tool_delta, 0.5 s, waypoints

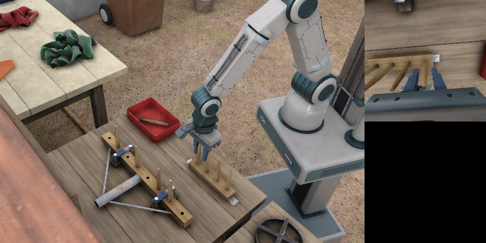R 95 894 779, 1 100 0, -65 1 76, 30. Camera 963, 3 69 72, 100 -4 0

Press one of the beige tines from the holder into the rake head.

R510500502500500500500
